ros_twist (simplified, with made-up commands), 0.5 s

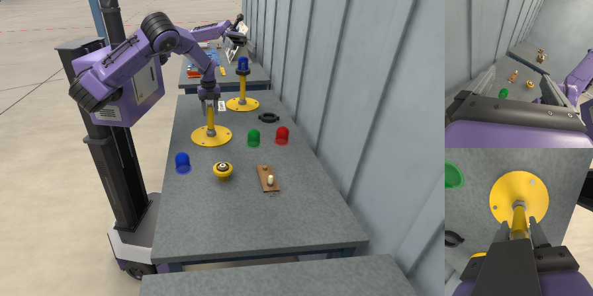R 353 127 891, 1 0 -100, -91 -41 -1, 44. L 478 262 1148, 50 -84 -20, -81 -54 22, 94. Base. Camera 644 -917 1418, -18 81 -56, 98 21 -3

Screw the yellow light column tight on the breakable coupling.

right_twist: {linear: {x: -0.001, y: -0.001, z: 0.000}, angular: {x: 0.00, y: 0.00, z: 1.58}}
right_gripper: {position: 0.044}
left_twist: {linear: {x: 0.000, y: 0.000, z: 0.000}, angular: {x: 0.00, y: 0.00, z: 0.00}}
left_gripper: {position: 0.094}
cmd_vel: {linear: {x: 0.000, y: 0.000}, angular: {z: 0.000}}
